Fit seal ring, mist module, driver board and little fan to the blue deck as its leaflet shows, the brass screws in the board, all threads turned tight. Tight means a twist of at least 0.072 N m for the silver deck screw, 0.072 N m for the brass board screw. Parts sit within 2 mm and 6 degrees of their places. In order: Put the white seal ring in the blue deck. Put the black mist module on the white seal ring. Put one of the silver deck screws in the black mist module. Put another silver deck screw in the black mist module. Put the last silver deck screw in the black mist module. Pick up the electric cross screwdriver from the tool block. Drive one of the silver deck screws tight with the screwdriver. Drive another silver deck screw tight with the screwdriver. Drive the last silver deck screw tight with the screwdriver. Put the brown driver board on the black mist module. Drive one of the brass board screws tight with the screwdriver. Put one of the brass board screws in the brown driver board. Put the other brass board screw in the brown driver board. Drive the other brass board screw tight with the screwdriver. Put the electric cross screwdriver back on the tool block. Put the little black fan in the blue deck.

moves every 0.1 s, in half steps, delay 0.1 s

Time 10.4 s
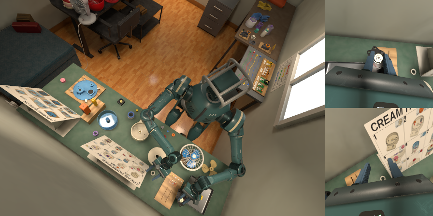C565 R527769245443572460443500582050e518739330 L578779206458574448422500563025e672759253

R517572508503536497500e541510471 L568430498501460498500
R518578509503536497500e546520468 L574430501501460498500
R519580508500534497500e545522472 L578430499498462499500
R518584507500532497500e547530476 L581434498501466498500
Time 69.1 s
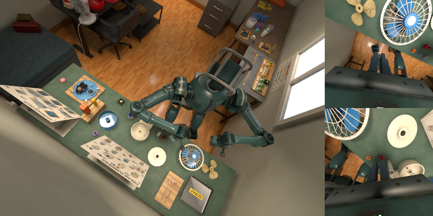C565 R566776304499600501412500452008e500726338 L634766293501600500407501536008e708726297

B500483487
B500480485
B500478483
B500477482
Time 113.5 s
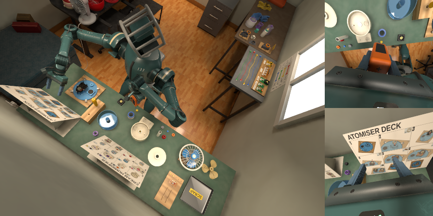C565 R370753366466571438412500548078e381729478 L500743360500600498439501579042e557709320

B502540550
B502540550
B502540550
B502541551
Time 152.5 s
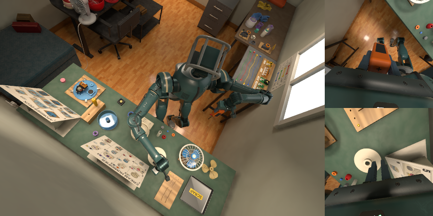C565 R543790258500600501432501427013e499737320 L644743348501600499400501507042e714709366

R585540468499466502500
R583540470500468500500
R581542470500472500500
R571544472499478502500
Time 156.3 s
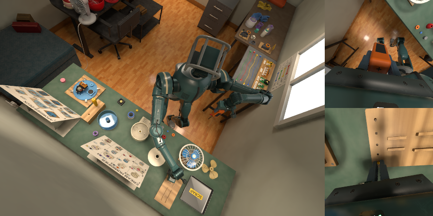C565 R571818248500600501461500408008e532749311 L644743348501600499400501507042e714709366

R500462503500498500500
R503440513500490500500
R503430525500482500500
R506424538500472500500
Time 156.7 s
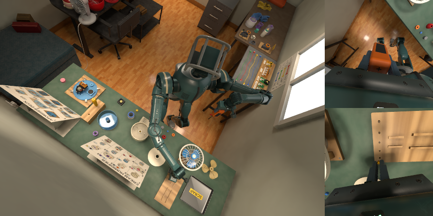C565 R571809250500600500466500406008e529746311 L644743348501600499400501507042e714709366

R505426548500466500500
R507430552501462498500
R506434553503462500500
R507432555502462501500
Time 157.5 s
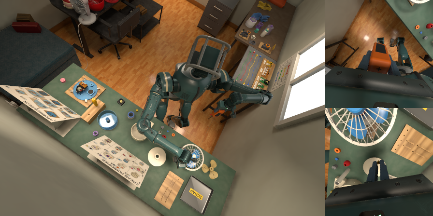C565 R573781270500600500512499401008e511734314 L644743348501600499400501507042e714709366

R502492507502498501500
hold
hold
hold
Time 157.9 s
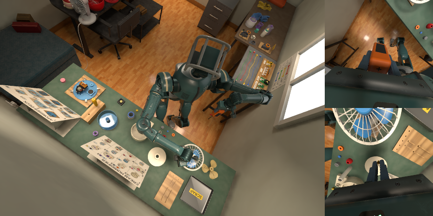C565 R573779272499600500514500401008e511732314 L644743348501600499400501507042e714709366

hold
B499499499
B499498498
B498496497
B497493495
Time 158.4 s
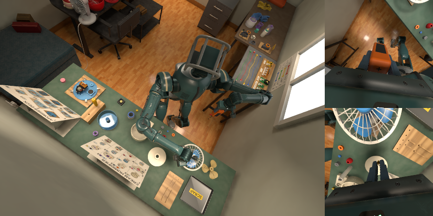C565 R572779272499600500513500401008e510732314 L643743348501600499400501508042e713709366

B496490493
B495488491
B494485490
B493483488
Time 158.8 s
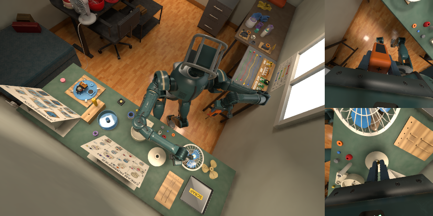C565 R565779274499600500511500401008e505732317 L637743348501600499400501510042e708709364

B492481486
B490480485
B490477484
B489475482
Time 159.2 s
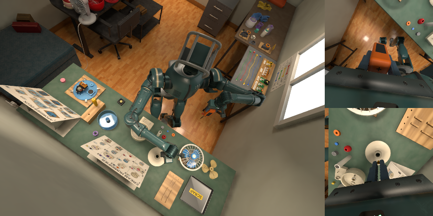C565 R550779277499600500507500400008e493732322 L626743348501600499401501514042e698709362

B488473480
B487472479
B487470478
B486468477
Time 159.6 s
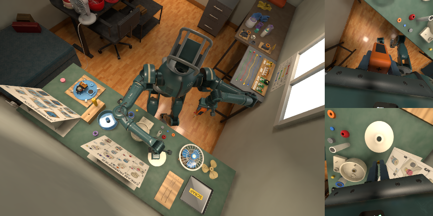C565 R530779283499600500501500400008e476732331 L610743350501600499402501520042e683709359

B485466476
B484465475
B484464474
B484464473
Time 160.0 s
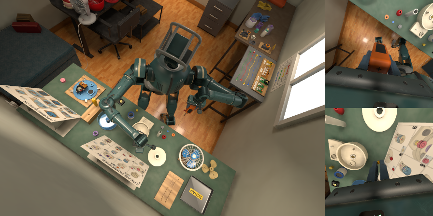C565 R506779292500600500494500400008e455732344 L590743353501600499404501527042e664709357

B483462472
B482462472
B482460471
B482460471
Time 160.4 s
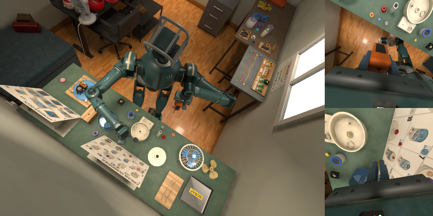C565 R479779305500600500485500401008e434732360 L568743358501600499406501535042e643709356

B482459470
B482460470
B482460470
B481460471
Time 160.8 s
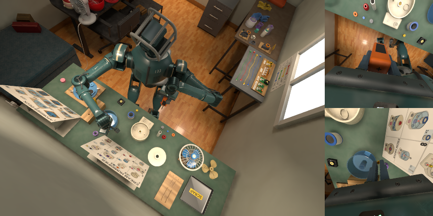C565 R452779320500600500477500403008e412732379 L545743365501600499410501543042e620709356

B482460471
B482459471
B482460471
B482461471
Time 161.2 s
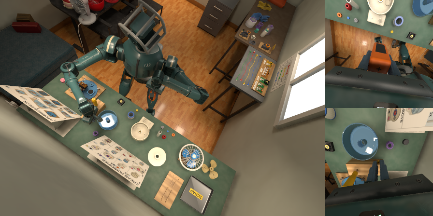C565 R426779338500600501468500405008e391732400 L523743374501600499414501551042e597709359

B483462471
B484463473
B484465474
B484465475
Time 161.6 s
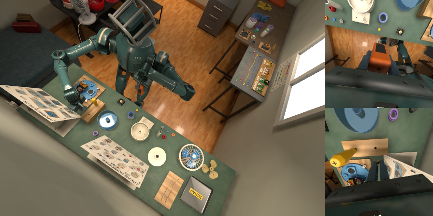C565 R404779356500600501460500408008e374732422 L503743385501600498418501558042e575709364

B485466476
B486467476
B486470477
B487471479
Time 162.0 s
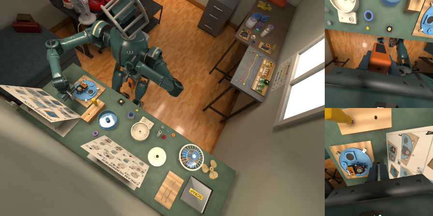C565 R385779374500600501454500411008e360732442 L487743395501600498423501564042e556709369

B488473481
B489475482
B490477483
B491479484
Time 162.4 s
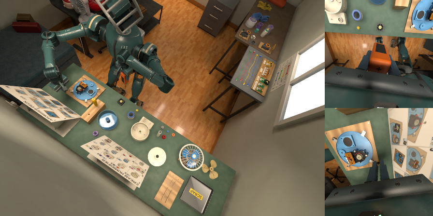C565 R372779389500600501449500414008e350732459 L474743405500600498427501568042e542709375

R500500500 B492481486
B492483488
B493485490
B495487491
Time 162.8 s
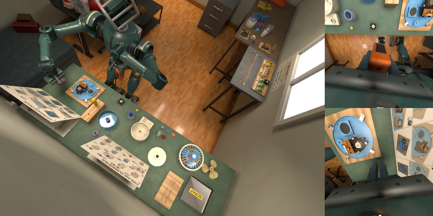C565 R363779400500600501446500416008e344732471 L466743412500600498429501571042e532709379

B496490493
B497493494
B498495496
hold
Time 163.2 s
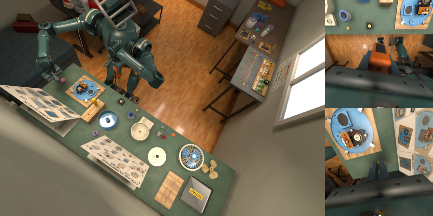C565 R359779406500600501444500417008e341732478 L462743415500600498431501572042e526709382

hold
hold
hold
hold
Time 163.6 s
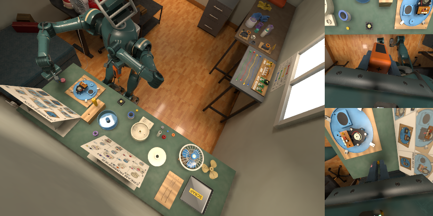C565 R358779406500600501444500417008e340732479 L462743415500600498431501572042e525709382

R503502503
R518508509500494500500
R538516520500488500500
R553526530500480500500
R561534536501474498500
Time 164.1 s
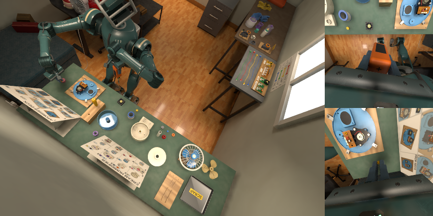C565 R362781408500600501447500415008e340733480 L462743415500600498431501572042e525709382

R565534537501470498500
R566532535501468498500
R569526535501470498500
R566524533501476498500
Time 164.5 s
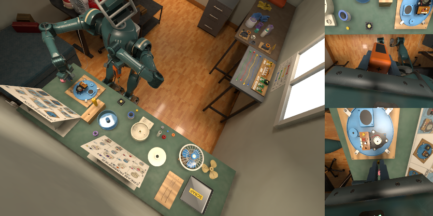C565 R376787416500600501467501406008e339737482 L462743415500600498431501572042e525709382

R546526522500484500500
R522528510
R507518503501498498500
hold
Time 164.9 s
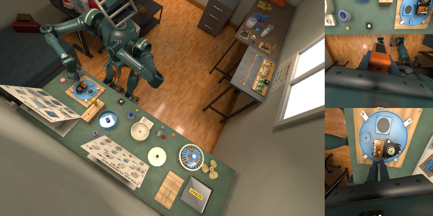C565 R386793421500600501478501402008e340740481 L462743415500600498431501572042e525709382

R500500500
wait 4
R500500497
hold
hold
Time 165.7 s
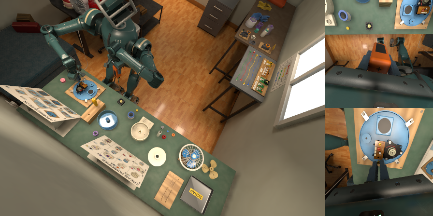C565 R386794421501600502479502402008e340741481 L462743415500600498431501572042e525709382

hold
R499514504499500502500
R498526506
R498530506499500502500
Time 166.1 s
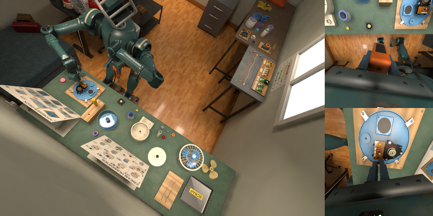C565 R386796421500600501479501402008e340741481 L462743415500600498431501572042e525709382

R497528503499500502500
R497524503
R500518503499500502500
R502510501
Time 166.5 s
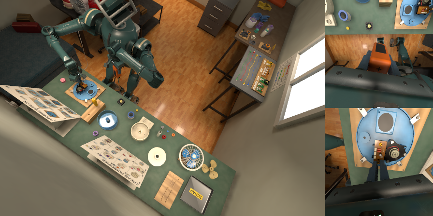C565 R385801422499600501479500402008e340744482 L462743415500600498431501572042e525709382

R500502500
hold
hold
R500504500
R501510498
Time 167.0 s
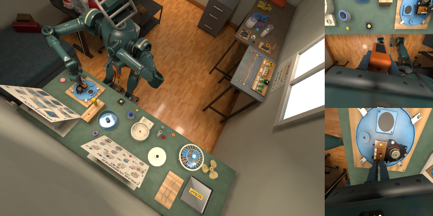C565 R385802422499600500479500402008e340744482 L462743415500600498431501572042e525709382

R501512498503500500500
R500510500
R500506500500500500500
hold
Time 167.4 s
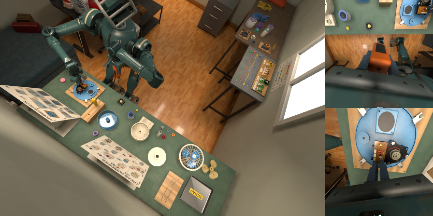C565 R386804422499600501479501402008e340745482 L462743415500600498431501572042e525709382

hold
R499502502500500500505
hold
hold
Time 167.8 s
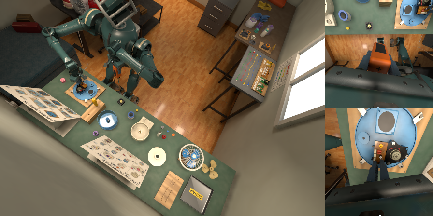C565 R386804422499600501479500402009e340745482 L462743415500600498431501572042e525709382

hold
R500500500
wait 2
R500480500 L472496500500504500500
R496462499500500497518 L442494499500508500500
R480464497497504487500 L413500499500516500500
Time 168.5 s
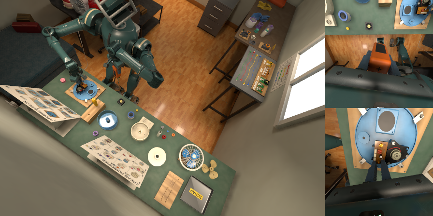C565 R386803422499600501479500402013e340745482 L460743415500600498432501573042e523709382

R465480495493508477540 L398508502500522500500
R461492497491510470540 L389512503500528500500e395494500
R461496497491508470533 L388514502502532501500e406482512
R465498495489508468500 L388514499500532503500e408484518
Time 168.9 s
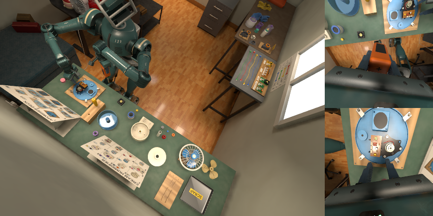C565 R380798421514599497474500403042e337744490 L439744415501600499443502582042e503707380

R468496495488510467500 L388512499499532502500e404496520
R468496495488510467500 L386514501499532502500e403506525
R468496495488510467500 L386514501500530503500e407510530
R468498495488510467500 L390518499500526503500e410512535
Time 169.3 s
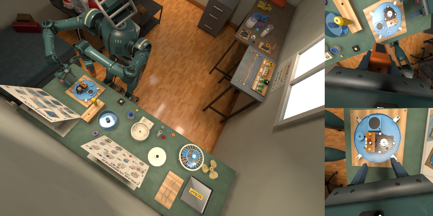C565 R373797420536592488468500405066e334747501 L415748416501600499464502593042e482706384

R465496495487510469500 L402524498500520500500
R461498494487510472500 L436532500500514500500
R459500493489510473500 L470536499
R465502495490508477500 L491522498
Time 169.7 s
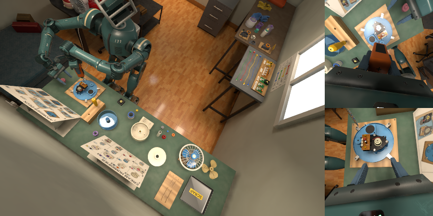C565 R365796419555580477461500408066e334750508 L396753416502600499479501598042e466709391

R471504497491506485500 L498506499
R483502499495502493500
hold
R500500497500500500500
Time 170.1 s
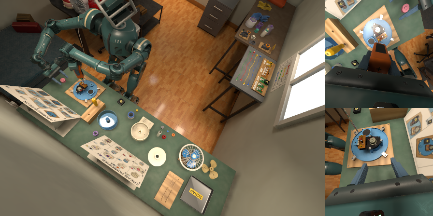C565 R359797418564571470457500410066e335752510 L394756415501600499479501598042e465711391

R500500500
L500500500
L500508497
L501516496499500502500
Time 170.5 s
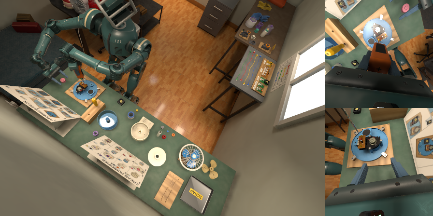C565 R359797418564571470457500409066e335752509 L394756415501600499479501598042e465711391

L501518496
L500512497
L500506500
hold
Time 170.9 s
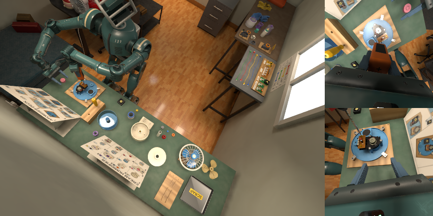C565 R359797418564571470457500409066e335752509 L395760414500600498479502598042e466713390

hold
hold
L499502502
L499508502
L499512502
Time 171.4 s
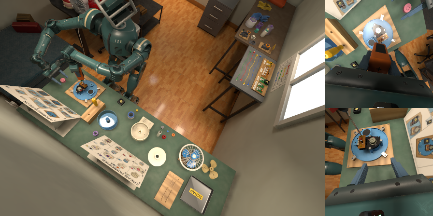C565 R359797418564571470457500410066e335752509 L394761415500600498479502598042e465713390

L500512500
L498512499
hold
L498514499
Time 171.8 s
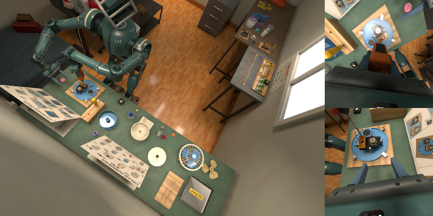C565 R359797418564571470457500409066e335752509 L394762415500600498479502598042e465714390

hold
hold
hold
hold
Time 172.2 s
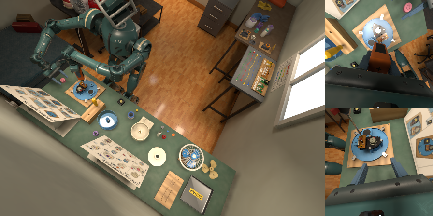C565 R359797418564571470457500410066e335752509 L394762415500600498479502598042e465714390

hold
hold
hold
hold
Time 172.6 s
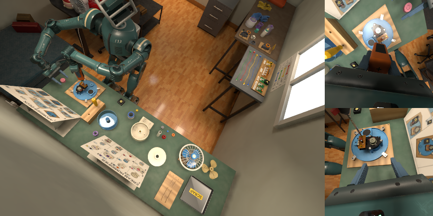C565 R359797418564571470457500409066e335752509 L394762415500600498479502598042e465714390

hold
hold
hold
L498512499
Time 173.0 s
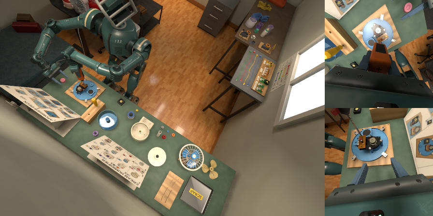C565 R359797418564571470457500409066e335752509 L394762415500600498479502598042e465714390

hold
hold
hold
hold
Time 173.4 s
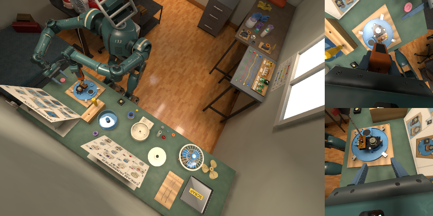C565 R359797418564571470457500409066e335752509 L394762415500600498479502598042e465714390

hold
hold
hold
hold
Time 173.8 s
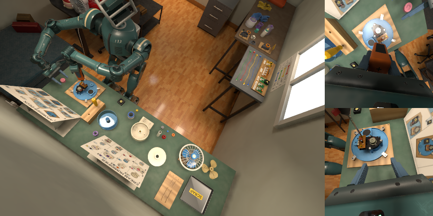C565 R359797418564571470457500409066e335752509 L394762415501600498479502598042e465714390

L500512500
hold
hold
hold
